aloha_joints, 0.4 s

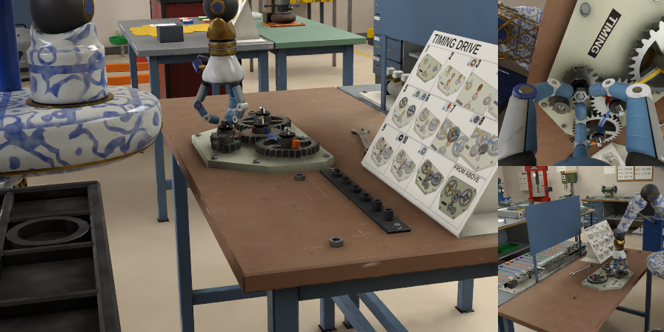R joints -64 41 -43 127 55 33 -20, 383 164 66, 0 0 -100, 100 -3 0, 27, tips 0 -21 133, 19 11 133, -19 10 133. Torso joints 580. Base. Camera 71 -1472 452, 21 94 -28, 97 -22 -3
[-1.115, 0.719, -0.752, 2.211, 0.966, 0.580, -0.344, 0.19, 0.000, -0.021, 0.133, 0.019, 0.011, 0.133, -0.019, 0.010, 0.133, 0.580, 0.000, 0.000, 0.000]

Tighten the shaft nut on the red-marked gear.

[-0.948, 0.636, -0.548, 2.211, 0.737, 0.476, -1.074, 0.19, 0.000, -0.021, 0.133, 0.019, 0.010, 0.133, -0.018, 0.010, 0.132, 0.579, 0.000, 0.000, 0.000]
